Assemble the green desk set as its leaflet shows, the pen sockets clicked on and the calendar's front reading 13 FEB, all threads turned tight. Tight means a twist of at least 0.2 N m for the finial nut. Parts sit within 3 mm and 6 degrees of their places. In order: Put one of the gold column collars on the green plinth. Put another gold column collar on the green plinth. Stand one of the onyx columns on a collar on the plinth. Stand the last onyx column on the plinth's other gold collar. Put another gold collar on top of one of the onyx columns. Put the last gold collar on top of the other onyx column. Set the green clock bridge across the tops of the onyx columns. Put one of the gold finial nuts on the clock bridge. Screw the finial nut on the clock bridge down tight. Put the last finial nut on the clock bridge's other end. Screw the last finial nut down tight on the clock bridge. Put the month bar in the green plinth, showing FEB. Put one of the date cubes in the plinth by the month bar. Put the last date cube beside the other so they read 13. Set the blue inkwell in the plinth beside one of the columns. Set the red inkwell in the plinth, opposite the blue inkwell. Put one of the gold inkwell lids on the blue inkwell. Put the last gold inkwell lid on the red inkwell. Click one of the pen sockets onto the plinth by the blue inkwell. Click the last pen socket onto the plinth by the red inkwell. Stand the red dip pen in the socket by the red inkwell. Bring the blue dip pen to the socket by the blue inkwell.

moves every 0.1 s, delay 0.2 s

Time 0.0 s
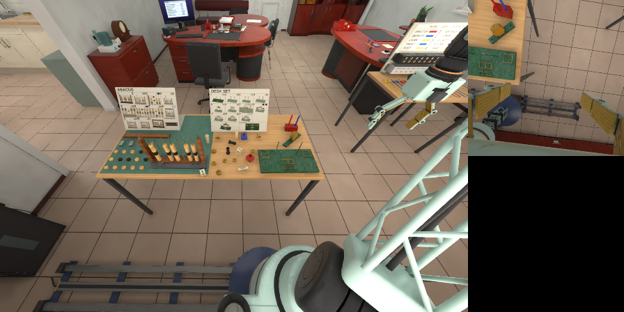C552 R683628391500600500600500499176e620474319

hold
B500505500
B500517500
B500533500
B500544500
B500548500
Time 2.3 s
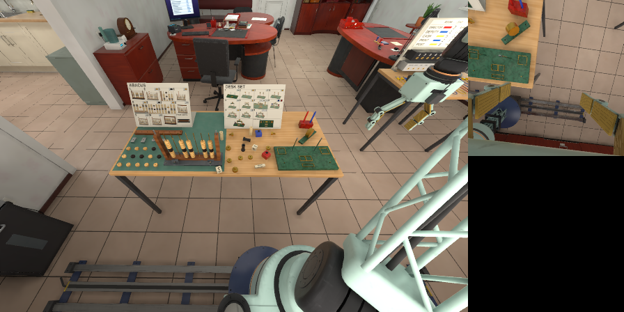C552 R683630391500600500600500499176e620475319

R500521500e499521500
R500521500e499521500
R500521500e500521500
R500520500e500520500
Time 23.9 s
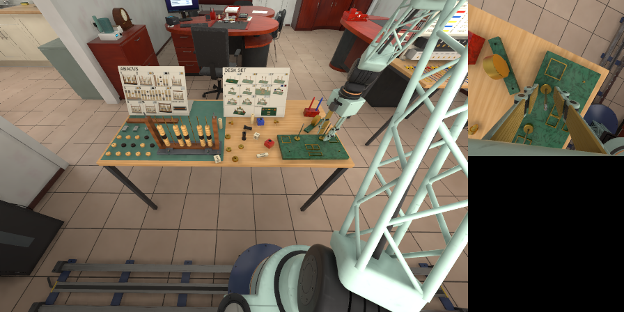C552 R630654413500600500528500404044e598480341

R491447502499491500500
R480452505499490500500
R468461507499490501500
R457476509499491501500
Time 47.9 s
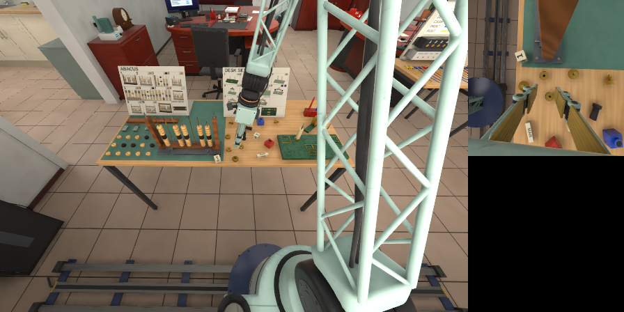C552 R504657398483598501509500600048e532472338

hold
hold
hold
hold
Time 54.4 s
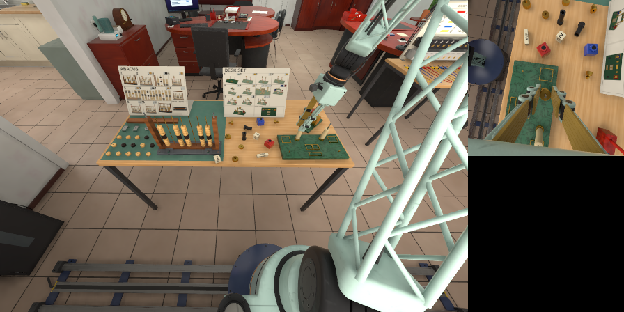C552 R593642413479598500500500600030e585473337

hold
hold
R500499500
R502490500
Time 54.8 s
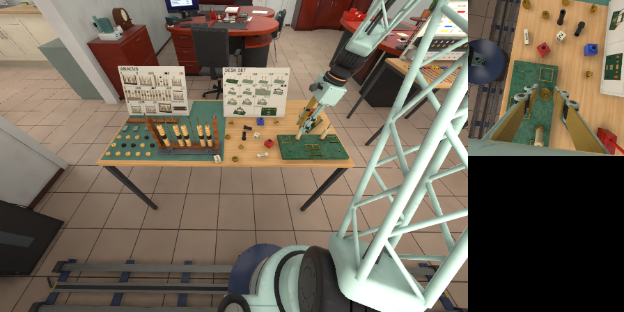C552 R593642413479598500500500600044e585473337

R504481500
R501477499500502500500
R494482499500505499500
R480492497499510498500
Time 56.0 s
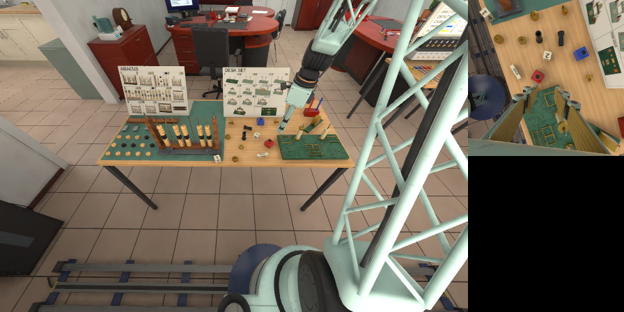C552 R560643408491599506552499586048e562465331

R456515494498520499500
R456515494498520499500
R456517494498520499500
R455517494498520499500
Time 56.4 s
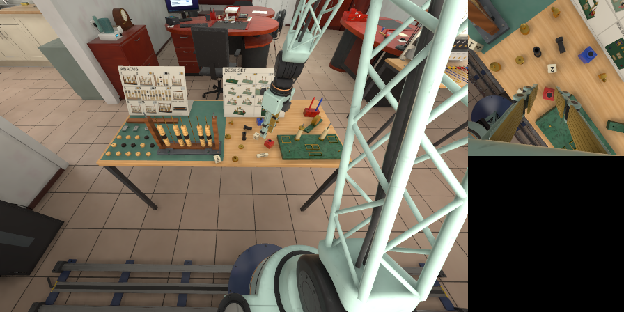C552 R544648406495600506572499569048e552467334

R455516494497520500500
R455516494497520500500
R459515494497518500500
R468511496498514501500
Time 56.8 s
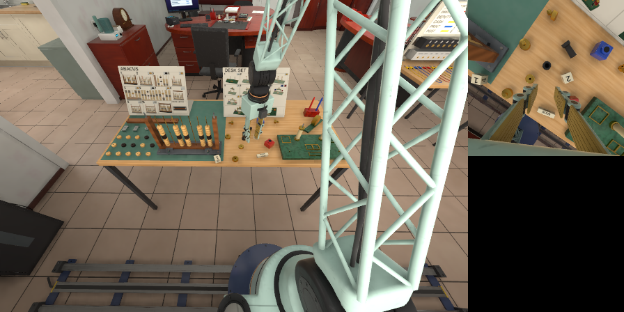C552 R522657403500600502591499541048e534472339

R479508498499510502500
R490504498
hold
hold
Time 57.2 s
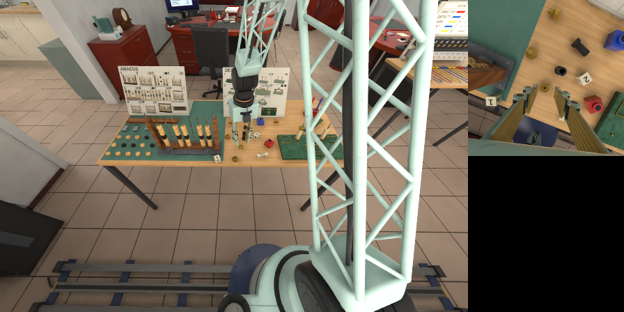C552 R512660402501600500597499526048e527475342

hold
R500506500
R500513500
R500518501
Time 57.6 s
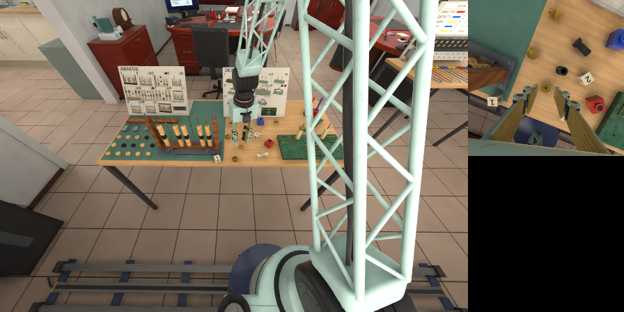C552 R512660402500600501596500526048e528475342

R500517500
R500512500500500500500
R500508500
hold
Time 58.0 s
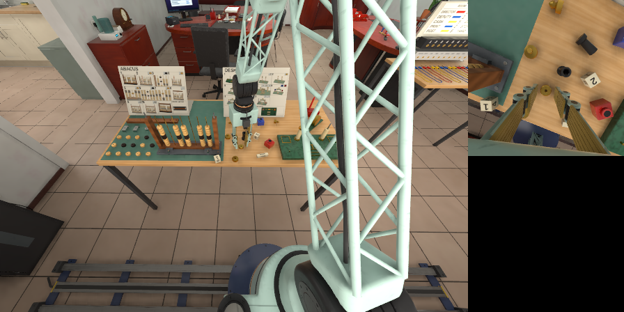C552 R512668402500600500596500526048e527480347

hold
hold
R500500500500500500473
hold
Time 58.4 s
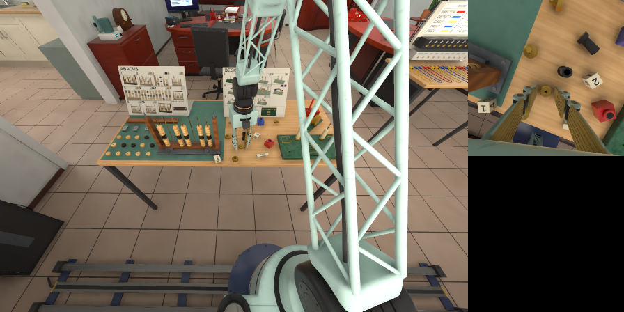C552 R512669402500600500596500526048e526480348

hold
hold
hold
hold
hold
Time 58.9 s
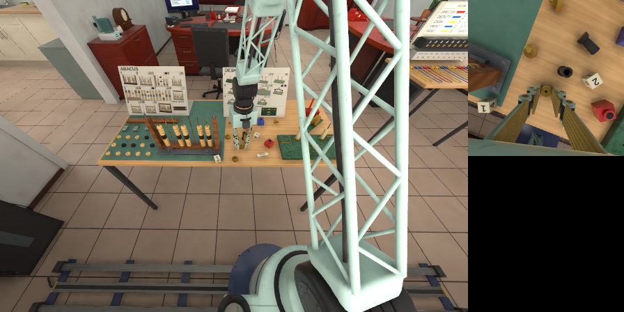C552 R512669402500600500596500526031e526480348

hold
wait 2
R500489500
R502477500
R510464500
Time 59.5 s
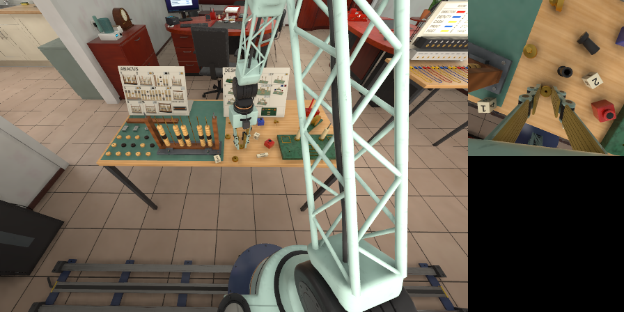C552 R512669402500600500596500526030e526480348

R520460502
R534463503
R545470505
R551477505
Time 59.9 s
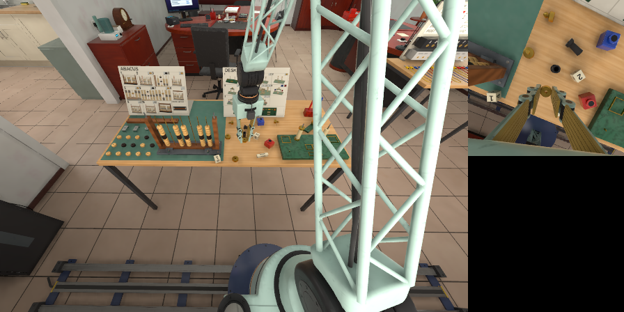C552 R520652403499600501596500527030e535470336

R553480505
R554484505
R555485505
R556484505
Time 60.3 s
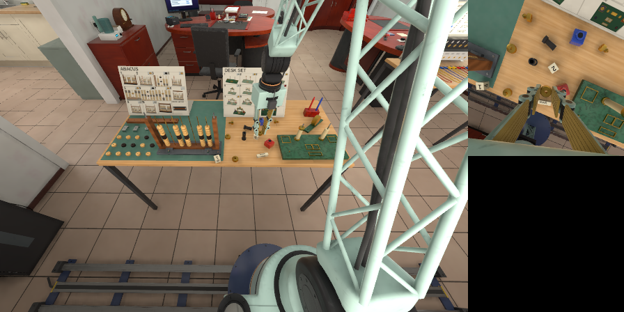C552 R542643405498600500596502527030e548465331

R556484506
R555485506
R555485505
R555484505
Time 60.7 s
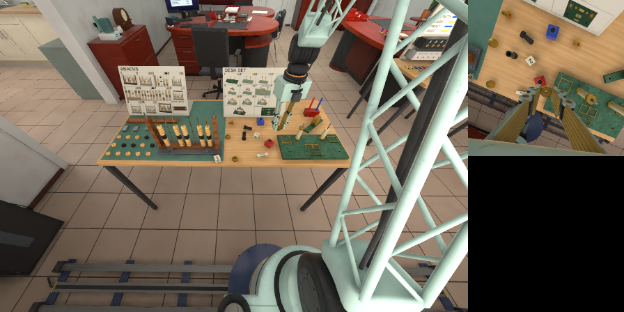C552 R563636407498600500596502527030e558464329

R555484505
R555484506
R555485506
R555485505
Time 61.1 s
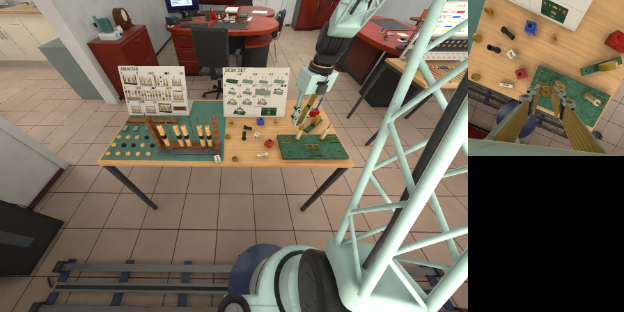C552 R586629409498600500596502527030e569463326

R555485506
R556487506
R556492505
R551503505
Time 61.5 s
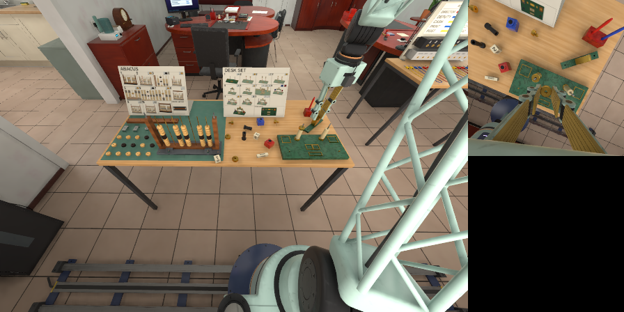C552 R609623411498600500596502527030e580463324

R542513505
R527520503
R512520501
R503513501
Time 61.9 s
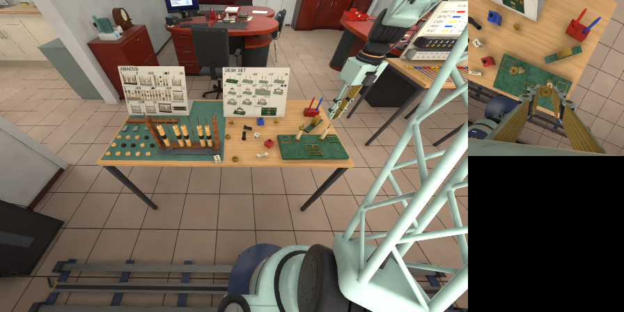C552 R629624413498600499596502526030e591468327

hold
hold
R500500500
R500501500
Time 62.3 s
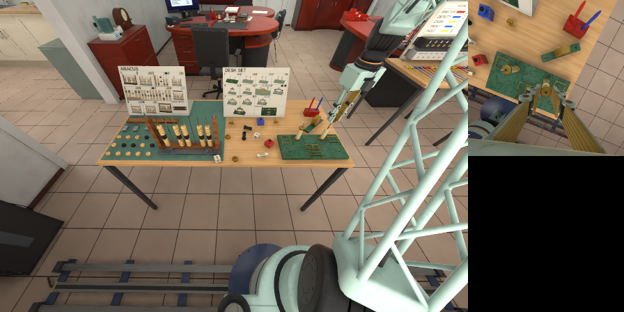C552 R630629413500600500596500526030e593470329

R500505500
R500510500
R500511500
R500509500
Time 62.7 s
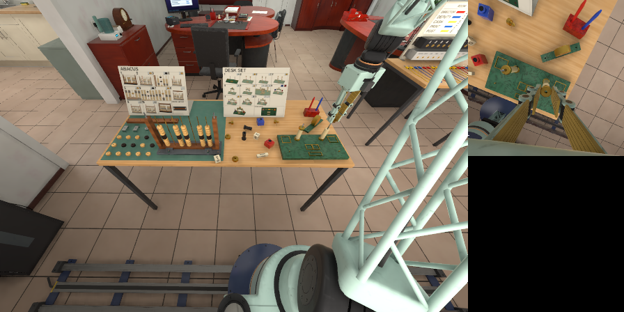C552 R630630413500600500596500526030e593470330

R500508500
R500511500
R500516500
R500520500
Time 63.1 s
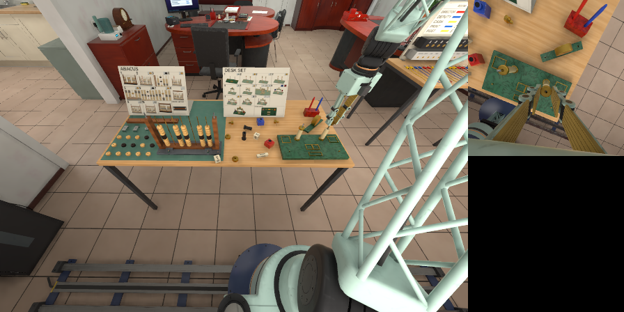C552 R630635413500600500596500526030e594472333

R500518500
R500511500
R500504499
R500501500
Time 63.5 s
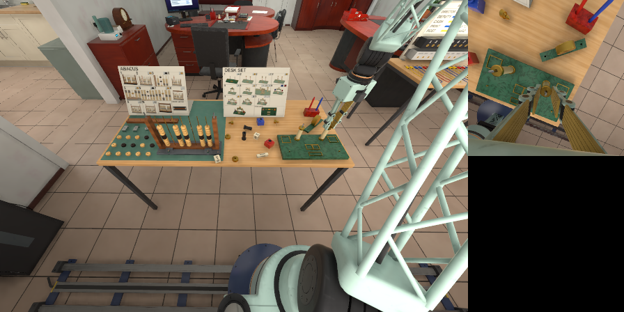C552 R630642413500600500596501526030e596475336

hold
hold
R500500500500500500514
hold
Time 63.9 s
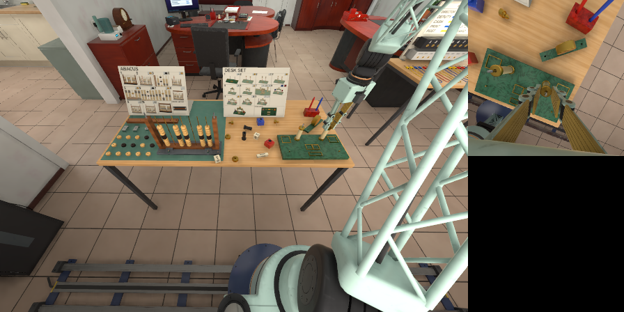C552 R630643413500600500596500526030e596475336

hold
hold
R500498500
R500488500
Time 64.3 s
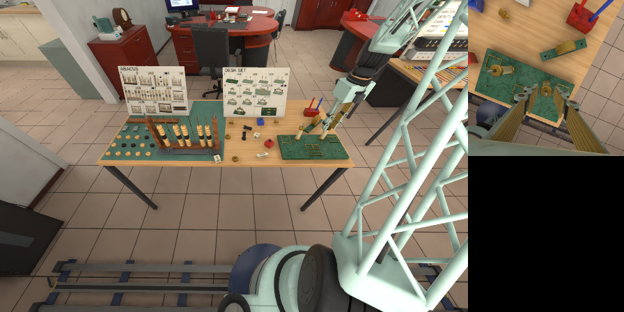C552 R630643413500600500596500526044e596475336

R500478501500501500500
R500477506500507500500
R500484513500513500500
R501495524499521500500
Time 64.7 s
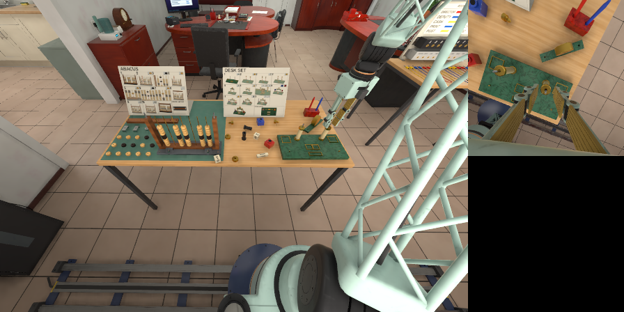C552 R631635414500600501597500522044e594473333

R502503532499528500497
R503511537500531500500
R503512537501532500500
R502512537501532500500
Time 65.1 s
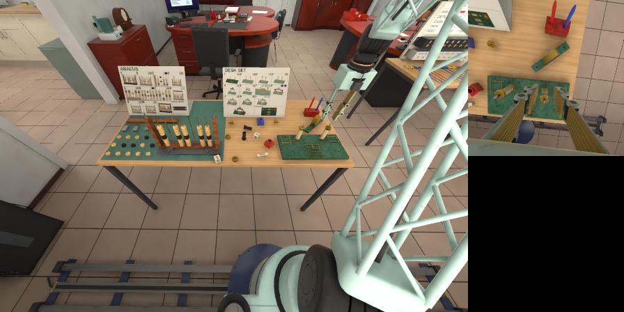C552 R631635424500600499600500491042e594476338

R502514537501532500500
R502513535502530499500
R502512532502528499500
R502509524502521500500
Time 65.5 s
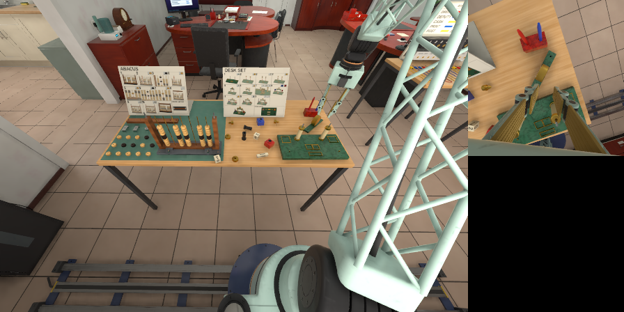C552 R632641442500600498581499442041e597489352

R502507516502513500500
R501503507502506500500
hold
hold
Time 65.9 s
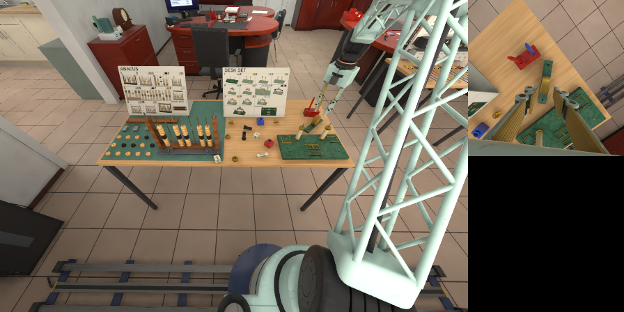C552 R633643449500600499566499425041e597494357

hold
R500508500
R499516500
R499523500
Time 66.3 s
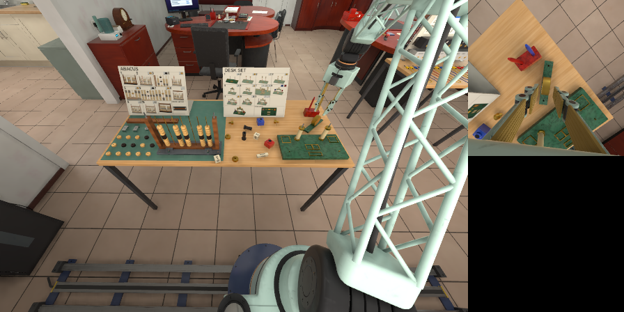C552 R633644449500600500566500425041e597494357

R500524499
R500524500
R500523500
R500516500
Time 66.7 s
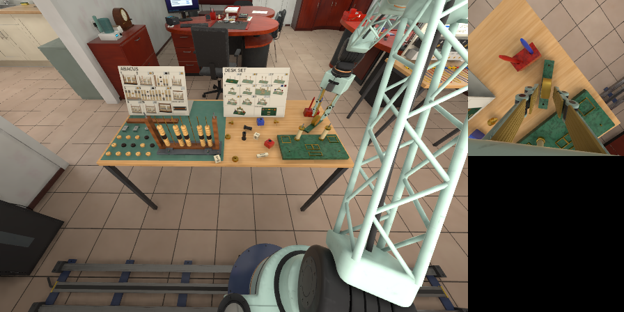C552 R633653449500600500566500425041e599498360

R500509500
R500504500
hold
hold
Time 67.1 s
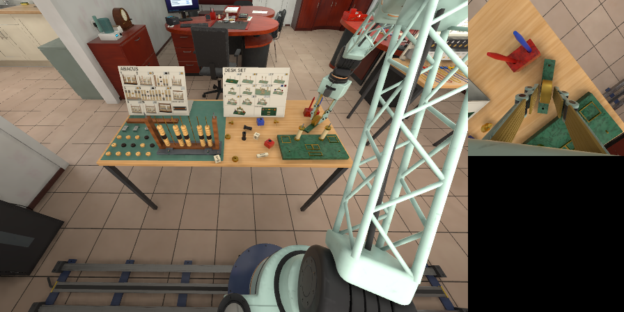C552 R633659449500600500566500425041e600501363

R500500500500500500474
R500500500
hold
hold
hold
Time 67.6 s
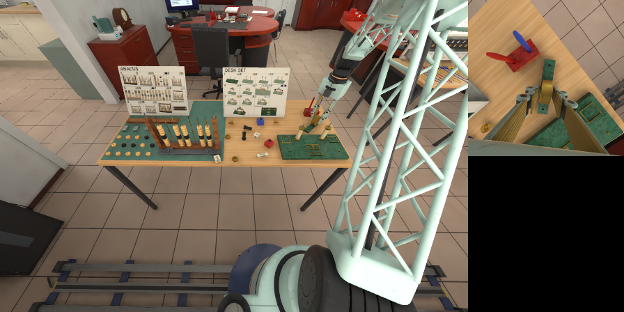C552 R633660449500600500566500425026e600501363

hold
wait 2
R500490500
R500478499500499500500
R497463495500490500500
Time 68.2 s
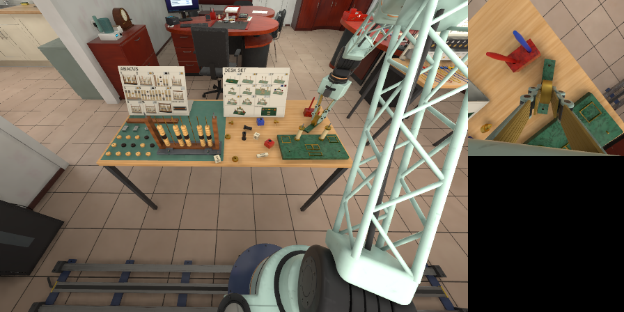C552 R633660449500600500566500425025e600501363

R495454491500481500500
R492449485499476500500
R490448482499474500500
R489449482499474500500
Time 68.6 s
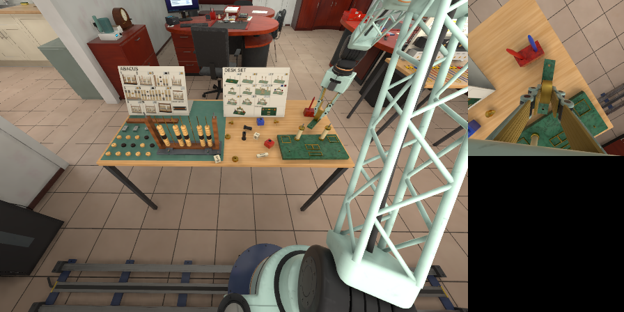C552 R631643446500600501579501439025e596490353

R489449481499474500500
R489451481498473500500
R488450480498473501500
R488450480498473501500
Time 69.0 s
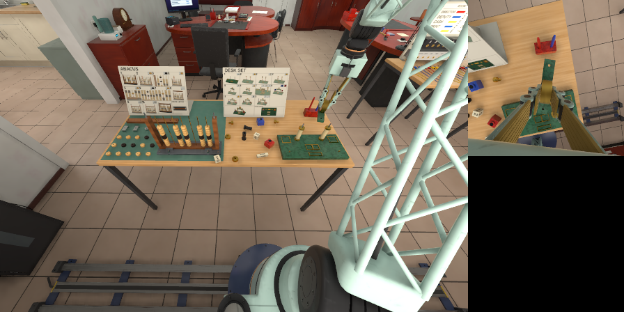C552 R627625439501600502595500469025e591479343

R489450479499473501500
R489450480499474500500
R489450480499474500500
R489450480498473500500
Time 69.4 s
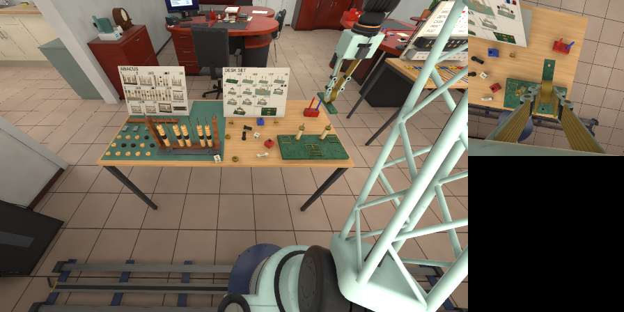C552 R622604431500600501600500509025e585468330

R489450480498474501500
R489454480498476501500
R489462480499478501500
R490479482499482500500
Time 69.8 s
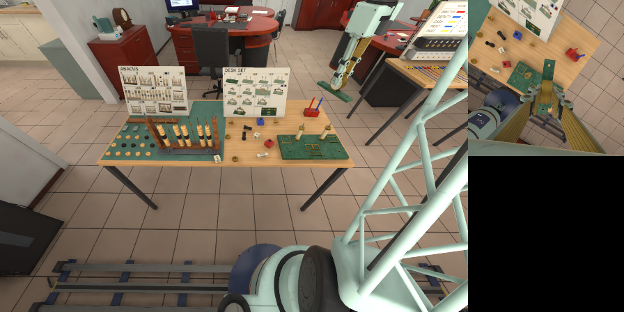C552 R617580421500600501586499551025e578457313

R492496485499486500500
R494518491499485501500
R496535494499481501500
R499547498499477500500
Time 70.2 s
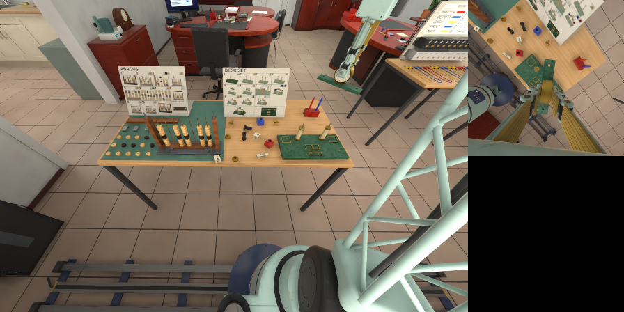C552 R613573414501600501572499569025e576454307

R500550499499475500500
R500552500500474500500
R500552499501474500500
R500549499501475500500
